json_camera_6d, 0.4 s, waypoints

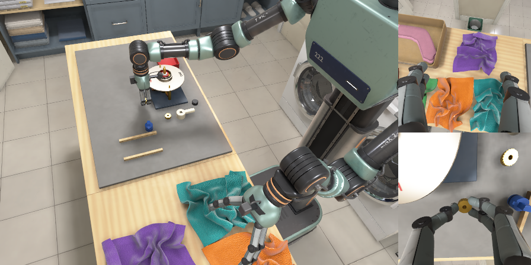R -233 -141 1206, -7 62 78, 35 75 -57, 15, tips 0 -19 145, 12 14 146, -12 13 146. L 69 234 659, -58 69 44, -45 -72 54, 126, tips 0 75 145, 12 -74 147, -12 -74 147. Base. Camera 933, 7 -62 -78
{"right": {"position": [-0.233, -0.141, 1.206], "rotation": [0.934, -0.234, 0.271, 0.351, 0.746, -0.565], "gripper": 0.015, "thumb": [0.000, -0.019, 0.145], "index": [0.012, 0.014, 0.146], "middle": [-0.012, 0.013, 0.146]}, "left": {"position": [0.069, 0.234, 0.659], "rotation": [-0.686, -0.111, -0.719, -0.445, -0.718, 0.535], "gripper": 0.126, "thumb": [0.000, 0.075, 0.145], "index": [0.012, -0.074, 0.147], "middle": [-0.012, -0.074, 0.147]}, "base": [0.000, 0.000, 0.000]}

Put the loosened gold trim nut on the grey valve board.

{"right": {"position": [-0.235, -0.121, 1.232], "rotation": [0.932, -0.234, 0.276, 0.355, 0.746, -0.563], "gripper": 0.001, "thumb": [0.000, -0.005, 0.140], "index": [0.012, 0.004, 0.142], "middle": [-0.012, 0.003, 0.141]}, "left": {"position": [0.069, 0.234, 0.659], "rotation": [-0.691, -0.105, -0.715, -0.446, -0.717, 0.537], "gripper": 0.126, "thumb": [0.000, 0.075, 0.145], "index": [0.012, -0.074, 0.147], "middle": [-0.012, -0.074, 0.147]}, "base": [-0.001, 0.000, 0.000]}
